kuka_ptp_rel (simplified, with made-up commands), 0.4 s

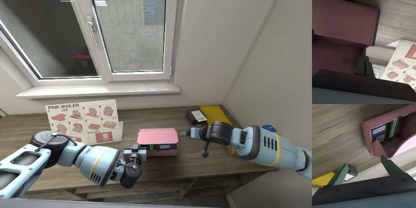R joints 66 52 -74 120 42 -63 70, 468 -182 174, 51 24 -83, -7 97 25, 96. L joints 75 27 -119 112 -16 -91 117, 455 117 114, 93 3 -37, -3 100 0, 2. Torso joints 503. Base. Camera 118 2 679, 78 3 -63, 3 -100 0

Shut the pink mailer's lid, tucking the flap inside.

R: PTP_REL {A1 6.31, A2 -6.25, A3 2.19, A4 -16.97, A5 27.57, A6 -1.07, A7 -17.97}
L: GRIP(0.4)
